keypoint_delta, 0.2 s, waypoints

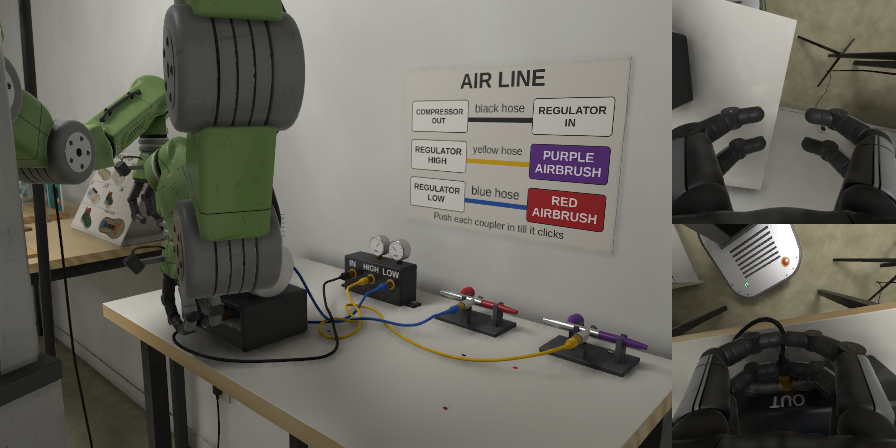R -224 331 815, 2 100 1, -59 0 81, 0, tips 18 -8 131, 18 6 131, -18 12 129, -18 -13 129. L -365 226 1125, 0 100 0, -82 0 57, 40, tips 19 28 130, 18 -28 131, -18 -28 131, -18 28 131. Base. Camera 362, 0 20 98, 100 0 0

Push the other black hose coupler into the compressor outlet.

R509498509503501497498501504t500518485i500474478m500475483r500525483 L501500501500501500500501500t500500501i500500500m500499500r500500500 B500500500
